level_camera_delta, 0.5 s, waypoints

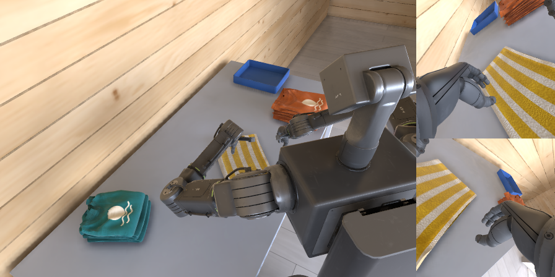R 265 880 892, 0 100 0, -17 0 99, 28, tips 12 19 105, 17 60 105, 4 60 105, -11 60 102, -23 62 92. L 58 878 877, 0 100 0, -1 0 -100, 29, tips 13 -19 105, 18 -60 105, 4 -60 105, -11 -60 102, -23 -62 92. Base. Camera 981, -3 68 73, 100 5 0

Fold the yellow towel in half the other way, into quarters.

R435538406508497502505t500497500i500503500m500503500r500503500l500503500 L498539388508478501502t500500499i500500500m500500500r500499500l500499500
